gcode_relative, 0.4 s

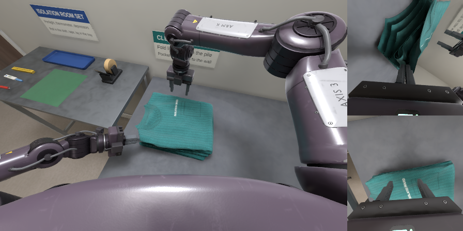R 560 -28 146, 0 0 -100, -32 -95 0, 66. L 325 142 105, 30 -84 -45, 50 -26 83, 2. Base. Head 0 57. Camera 125 2 599, 54 0 -84, 0 -100 0

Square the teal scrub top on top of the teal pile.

T2 G91 G1 X12.0 Y-1.9 Z-1.4 A-0.9 B-11.0 C-2.3 S0.4
